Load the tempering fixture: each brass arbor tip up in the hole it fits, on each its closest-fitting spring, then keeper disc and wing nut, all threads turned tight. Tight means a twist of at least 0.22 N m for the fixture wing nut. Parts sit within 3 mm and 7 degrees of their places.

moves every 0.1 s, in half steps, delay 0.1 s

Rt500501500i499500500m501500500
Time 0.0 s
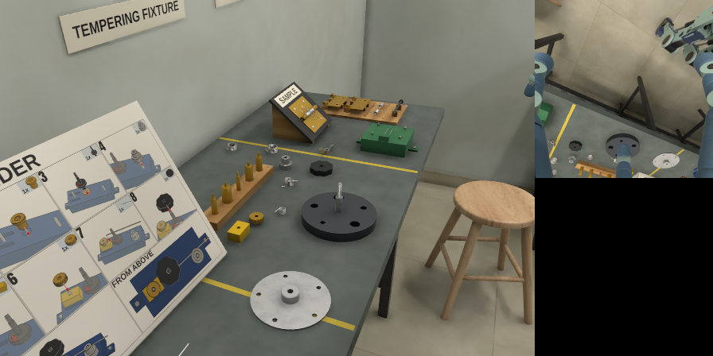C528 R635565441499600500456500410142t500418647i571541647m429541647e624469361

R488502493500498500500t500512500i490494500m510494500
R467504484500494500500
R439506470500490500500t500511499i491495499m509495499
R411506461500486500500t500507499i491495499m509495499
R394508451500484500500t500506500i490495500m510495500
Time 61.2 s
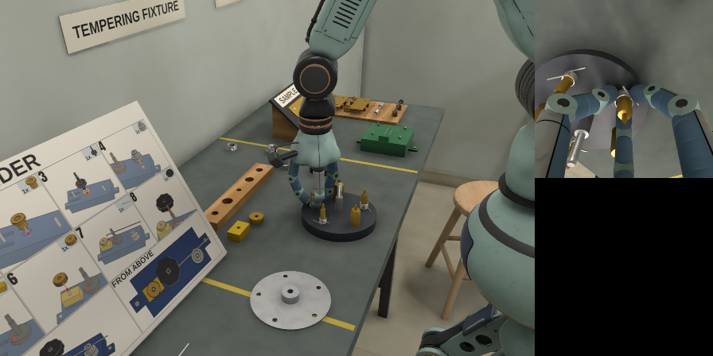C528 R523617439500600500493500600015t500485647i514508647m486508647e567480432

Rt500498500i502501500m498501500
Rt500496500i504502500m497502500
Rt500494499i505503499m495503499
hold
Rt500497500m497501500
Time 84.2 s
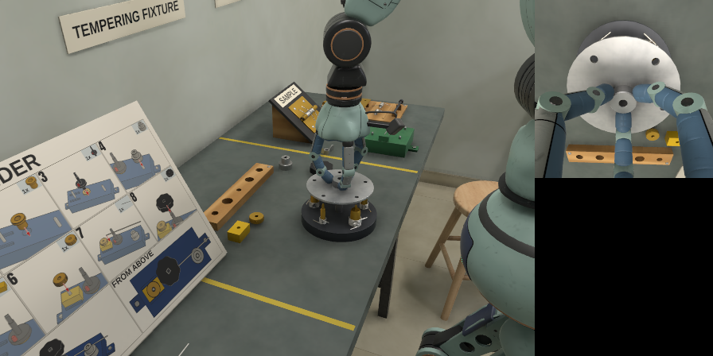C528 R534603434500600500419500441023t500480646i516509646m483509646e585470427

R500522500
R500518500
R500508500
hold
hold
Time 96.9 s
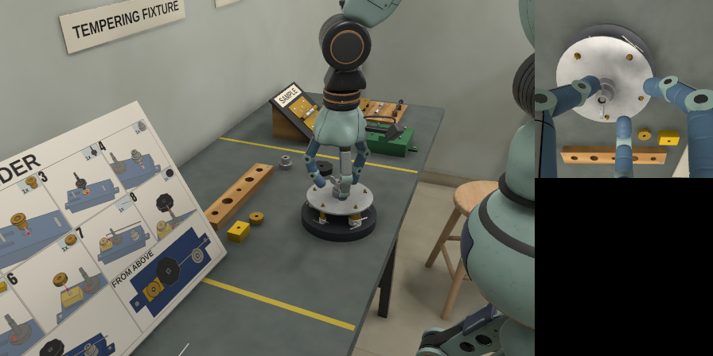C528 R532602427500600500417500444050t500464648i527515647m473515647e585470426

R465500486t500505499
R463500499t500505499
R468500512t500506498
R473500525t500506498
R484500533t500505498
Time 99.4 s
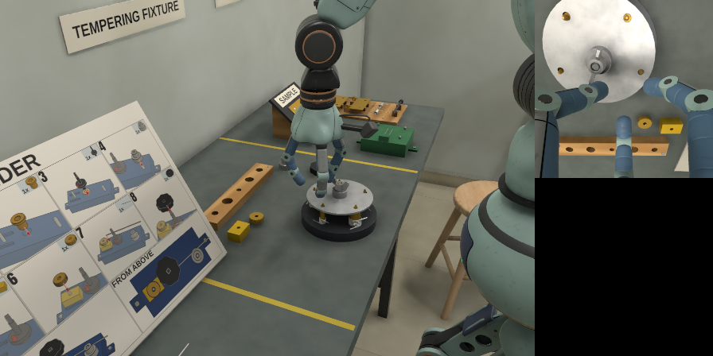C528 R524603433500600500417500445043t500474645i527515647m473515647e578473427

R534500510t500495502
R534500497t500494502
R531502484t500493502
R522502474t500494502
R512500466t500495501
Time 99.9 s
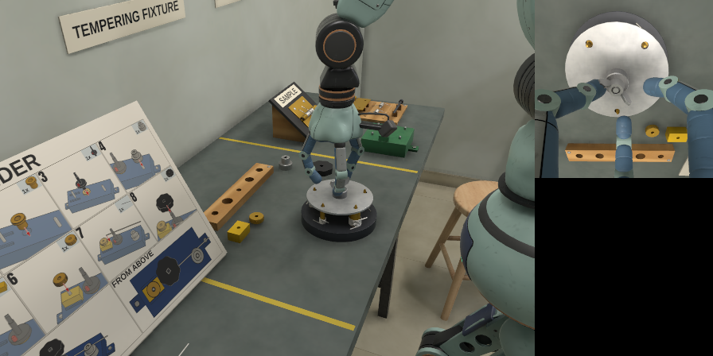C528 R532603433500600500417500444046t500469647i527515647m473515647e583471427

R497500466
R484500469
R474500478t500502499
R468500488t500504499
R465500501t500505499
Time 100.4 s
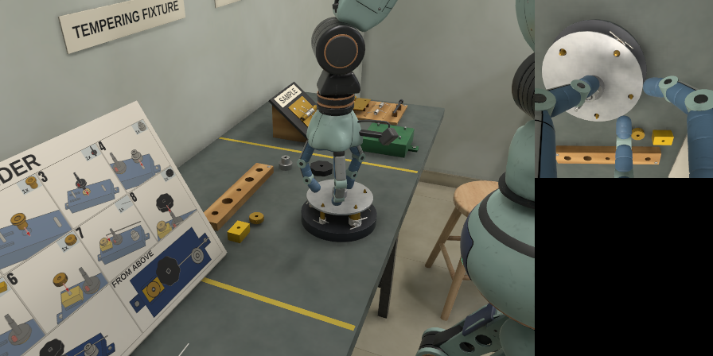C528 R529603425500600500417501444050t500463648i527515647m473515647e582471425

R469500514t500507499
R475500523t500507499
R486500524t500505499
R494500516
R498500509t500499500
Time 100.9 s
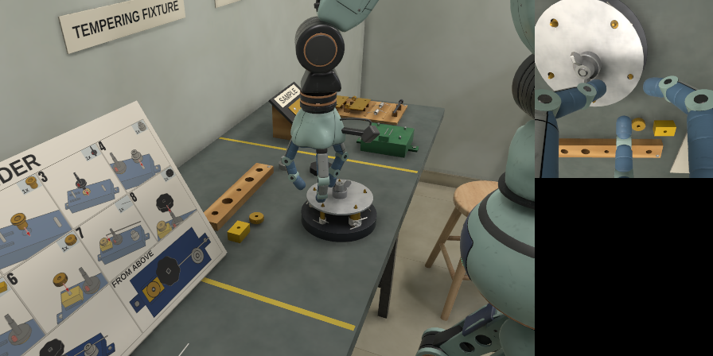C528 R523603429500600500417500445045t500472646i527515647m473515647e578473426

hold
Rt500497500
hold
Rt500497501
R500494500t500496501
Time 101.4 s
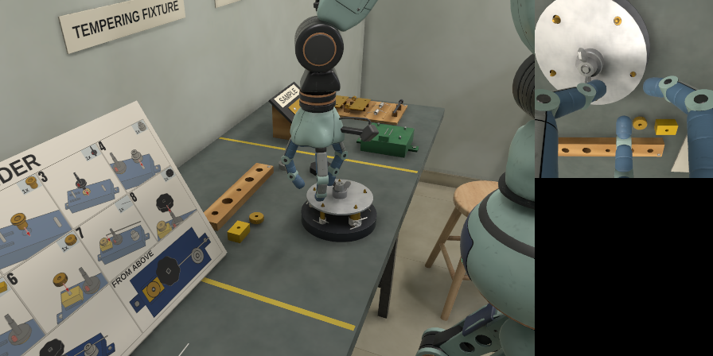C528 R523603430500600500417500444045t500471646i527515647m473515647e578473426

R500486502t500503501i494497500m505497500
R502480501500502500500t500502500i496498499m504498499
R507478502500510500500t500512496i484491493m516491493
R515486509500526500500t500523490i472484484m528484484
R523496517500542500500t500503501i498499501m501499501
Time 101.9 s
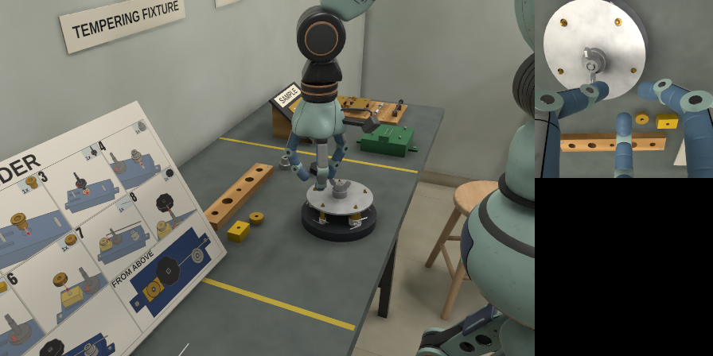C528 R525599430500600500412500452016t500482643i513507641m487507641e583471426

R528500520500554500500t500497504i504503506m495503506
R530500521500558500500t500493504i507505506m493505506
R530500521500558500500t500511495i487493493m513493493
R530502519500556500500t500505499i494497498m505497498
R518508512500534500500t500509496i488493493m511493494
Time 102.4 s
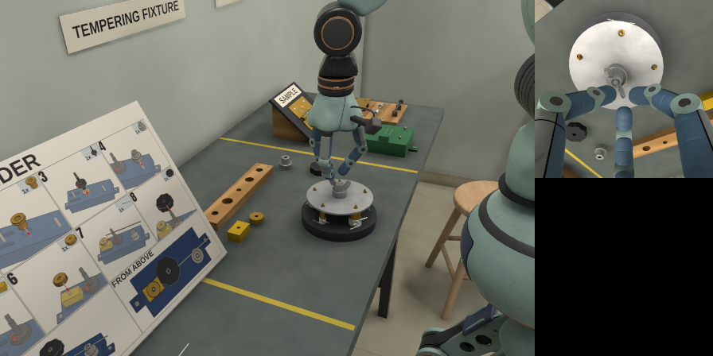C528 R532599435500600500400500497007t500486643i509505642m491506642e587470427

R507516504500512500500t500493504i510506505m490505505
R500520500m491505505
R500520500500504498500t500492504
R502518501500528498500i509506505
R505518503502558500500i511507507
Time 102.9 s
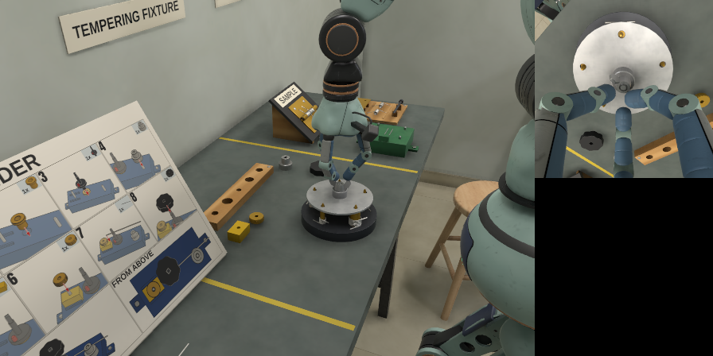C528 R533602436500600499401500511016t500481646i509505640m484509646e586470428

R509516502502582500500i513508509m499501500
R510514499500596498500i515510510
R510514499500600498500i517511511
R510516499500602498500i520512512
R510516498500600498500i522513512
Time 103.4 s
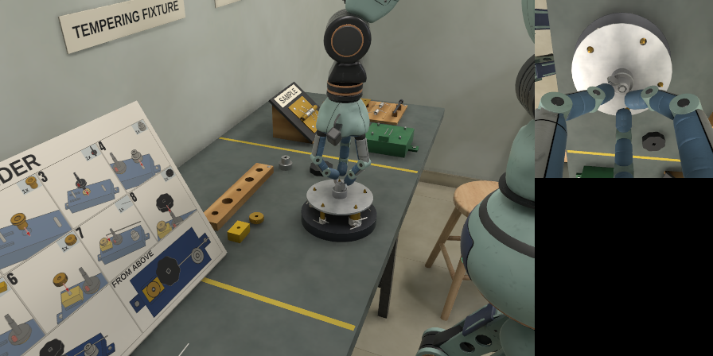C528 R535602436499600500447499585017t500480647i509505640m483510646e587470427

R511516495500602498500i523514513
R509518494500602498500i524515513
R508518492500602498500i525516512
R506520490498600499500i525516511
R506522490498598499500i525515510
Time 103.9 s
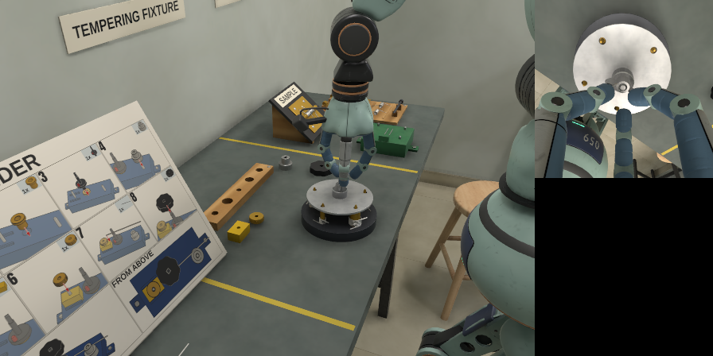C528 R537601435499600501528499596020t500480647i512508643m483510646e589469427

R504522491497596497500i525514510
R501524489497590497500
R499524490498580499500i522516509
R498524492496566499500
R495524495496550499500i519515509
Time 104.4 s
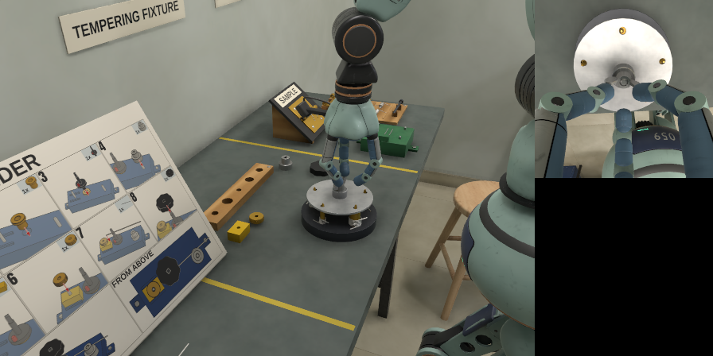C528 R538601432499600502591500541025t500480647i519509645m483510646e590469426

R494524500496536499500t500501499
Rt500503499i503506504m503498499
R495526505494508500500t500506498i494500500m507496497
Rt500507497i490497497m511494495
R498524500
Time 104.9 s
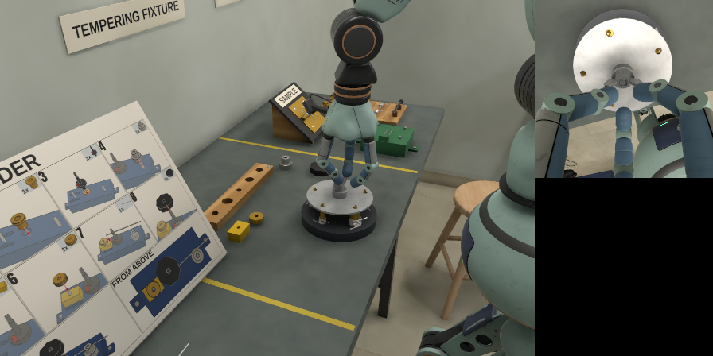C528 R537601432500600502597500526015t500486644i515507643m487508645e589469426

R499514496t500499501i499501502m503498499
R500498498t500495502i504503503m497501501
R500482500t500493503i506502503m495503502
R498476500i505502502m495503502
R498476500t500493503i505503503m493504503
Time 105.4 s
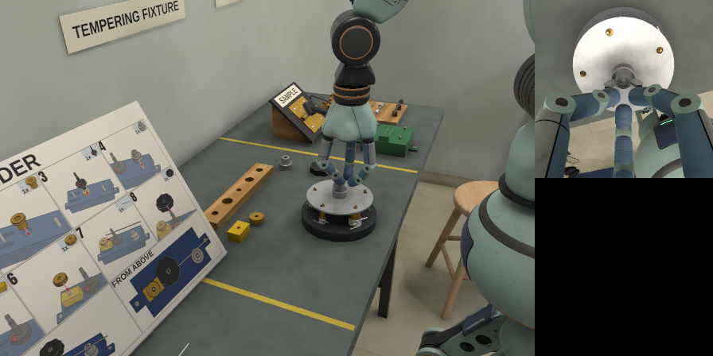C528 R537601432500600500597500525012t500486644i513507644m489506643e589469426

R498486500
hold
hold
R500500500500484500500
R498500500500466500500
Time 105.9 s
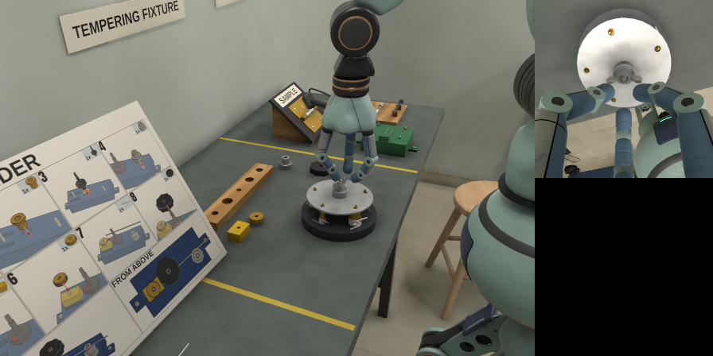C528 R537598432500600500595500530023t500480647i517510646m483509646e592468426

R494502501500446500500
R493502504500428500500
R493500504500416500500
R493500504500410500500
R493500504500410500500
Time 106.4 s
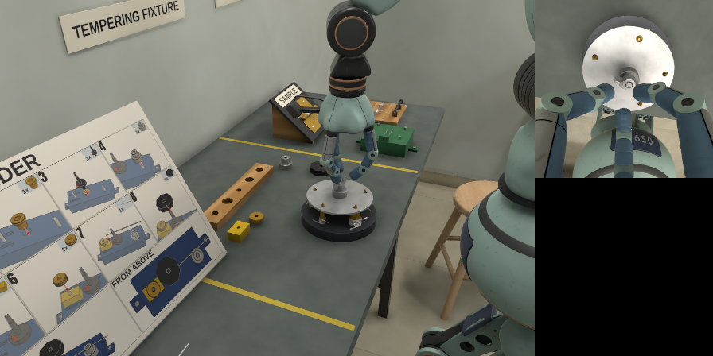C528 R535598433500600500556500583023t500480647i517510646m483509646e590469426

R493500504500410500500
R493500504500410500500
R493500504500410500500
R492500502500412500500
R492502502500416498500
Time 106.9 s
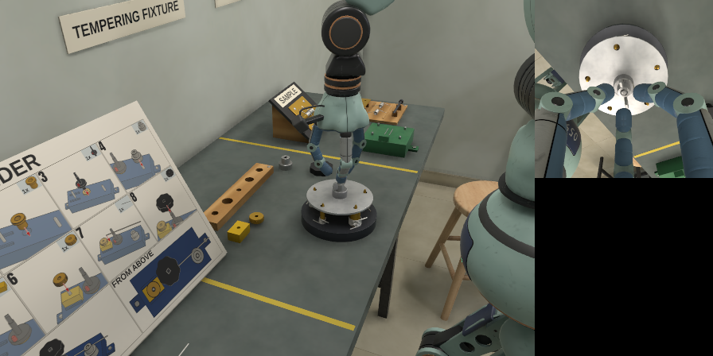C528 R533598434500600500485500599023t500480647i517510646m483509646e589469426

R494502501500430498500
R495502503500448500500
R499508502500472500500
R500518500500490500500
R500524498
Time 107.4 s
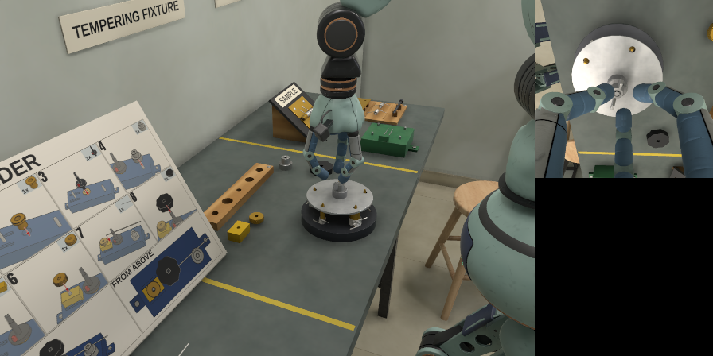C528 R532600434500600500440500580023t500480647i517510646m483509646e587470427

R500522500500504500500
R500514502500524500500
R499508504500546500500
R501504504500556500500
R501500504500554502500
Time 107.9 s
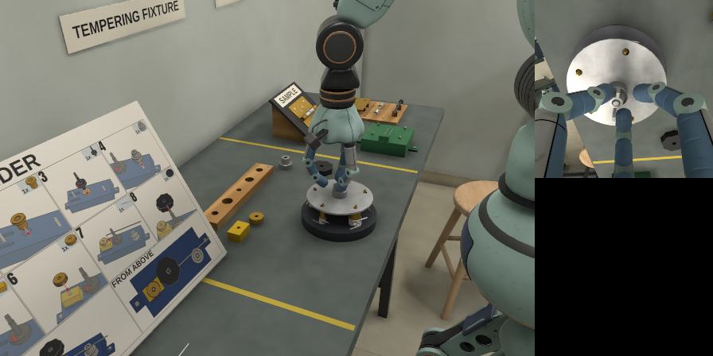C528 R532604435500600500465500594023t500480647i517510646m483509646e583471428

R501500504500534502500
hold
R500500500
Rt500502499m498499501
R500500500500496500500
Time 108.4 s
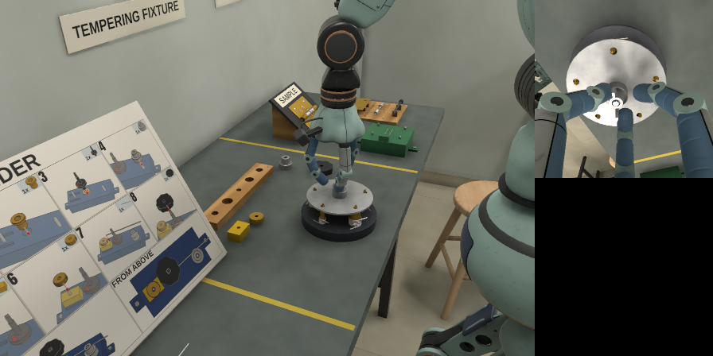C528 R532604435500600500479500598024t500479647i517510646m484511646e583471428

R500494498500478500500m497498501
R499488496500458500500t500502499
R499482494500438498500t500502499
R500480494500422498500t500501500
R510482498500412500500m501501500
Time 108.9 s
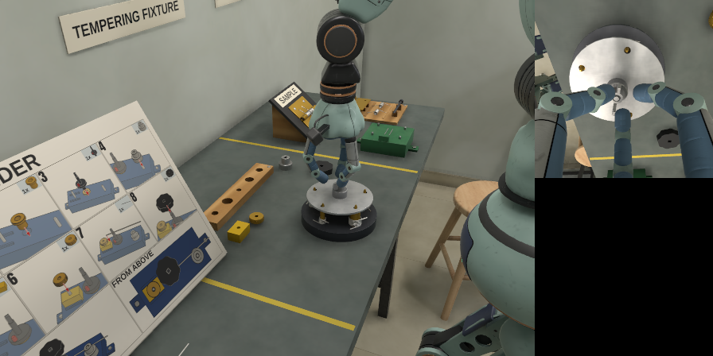C528 R532600434500600500439500579023t500481646i517510646m482509647e586470427

R518488499500404500500t500499501
R523498500500402500500
R523510500500406498500
R513520503500424498500
R503526503500450500500
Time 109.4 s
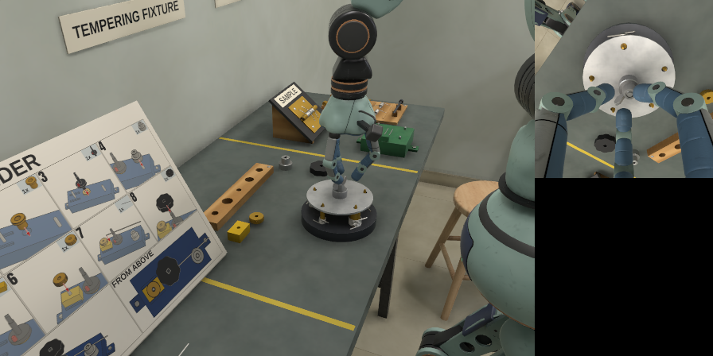C528 R537600434500600500401500514023t500480647i517510646m483510647e590469426

R500520500500498500500
R499510496500544500500
R499502494500574500500
R498500492500586500500
R496500493500582500500
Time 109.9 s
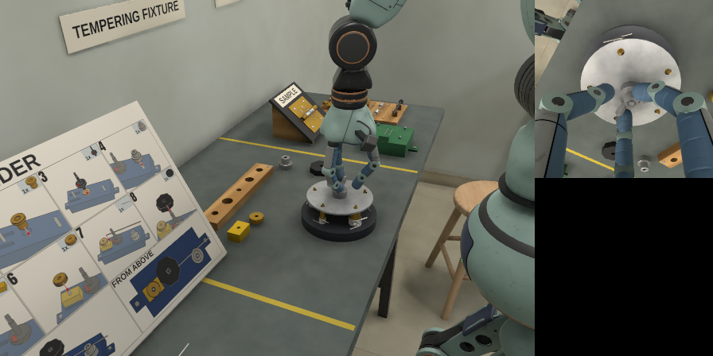C528 R537604433500600500407500537024t500480647i518508646m482512647e586470427

R497500495500568500500m501497499
R498500499500542500500i499505501m502494498
Ri498509502m503492498
Ri498511502m504491497
Ri498513502m504490497
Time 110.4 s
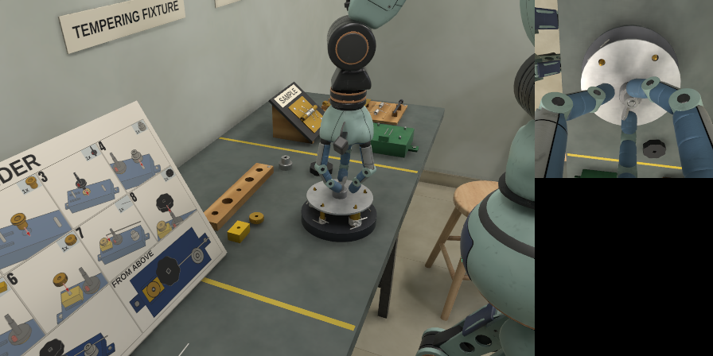C528 R536604432500600500429500571027t500480647i518501646m482518648e586470427

R500502500500504500500i498514502m504489497
R498500500500518500500i498515502m505487497
R498500499500534500500i498517502m505486497
R498502499500542500500i498518502m505484496
R498502500500540500500i498519502m506483496
R498500500500528500500i498521502m506481495
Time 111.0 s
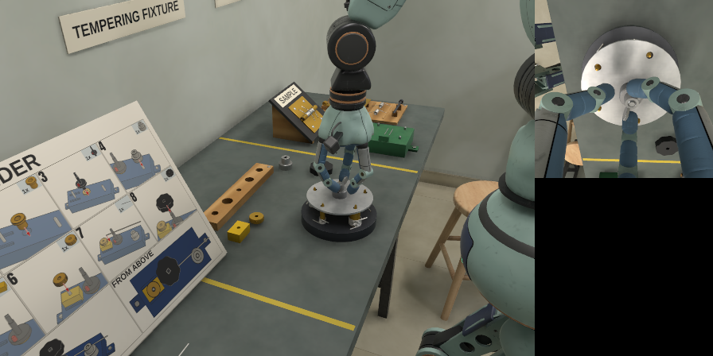C528 R536604432500600500444500583027t500480647i518501646m482519648e586470427

Ri498522502m506480494
Ri498524502m506478494
Ri498525502m507477493
Ri498526502m507476493
R501502504498486500500i498527502m507475492
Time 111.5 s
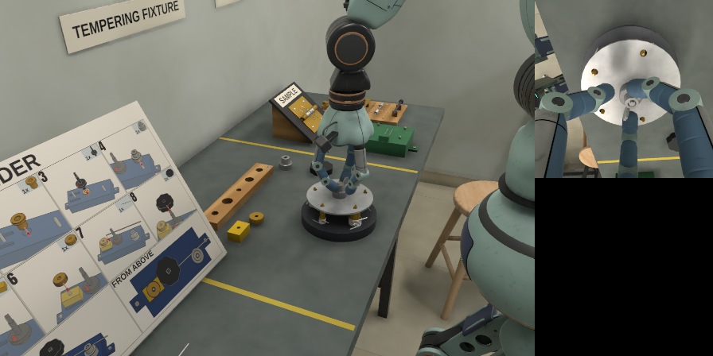C528 R535604432500600500453500588027t500480647i519502645m482519648e585470427

R503502503498460500500i497528502m507474492
R503496505500444500500i497529502m508474491
R503488505500444500500t500499499i499527501m507474490
R503476503500460500500t500487500i510533499m496480492
R501460504500484500500t500484499i514534496m491484492
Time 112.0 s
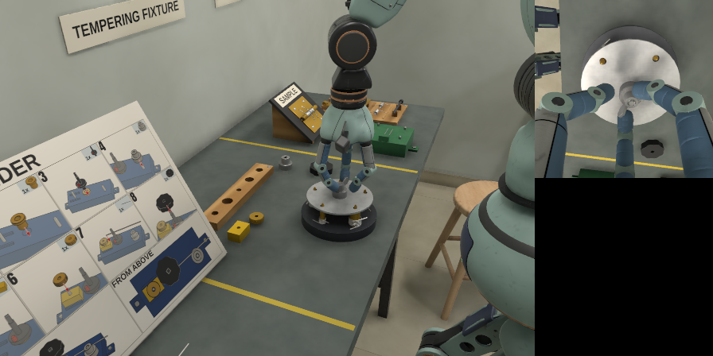C528 R536603433500600500422500563027t500480647i520511648m481511647e588469427

R502440501t500487500i513531495m491488493
R508424498500500500500i507494500m491510502
R514412497500496500500i502481502m494519506
R524414496500494498500i498479502m497518506
R526428495500492498500
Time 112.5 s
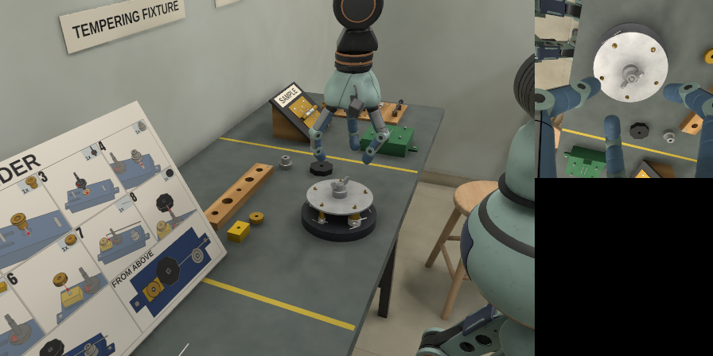C528 R538586433499600500419500558058t500465646i533531646m470505643e603466424

R520450497i498494500m500506501
R512474499502496500500
R504490499m500502500
hold
hold
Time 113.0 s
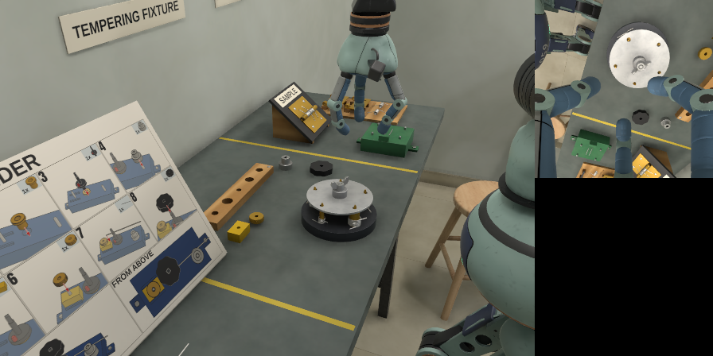C528 R542574432500600500416500554055t500465647i530518647m470517646e615465422

hold
hold
hold
hold
hold
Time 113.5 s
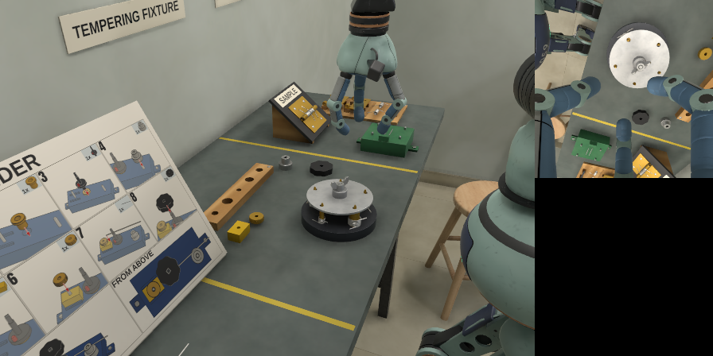C528 R542574432500600500416500554055t500465647i530518647m470518646e615465422

hold
hold
hold
hold
hold
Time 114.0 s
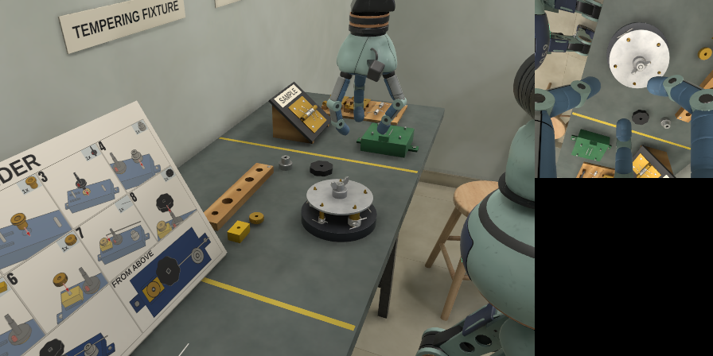C528 R542574432500600500416500554055t500465647i530518647m470518646e615465422

done
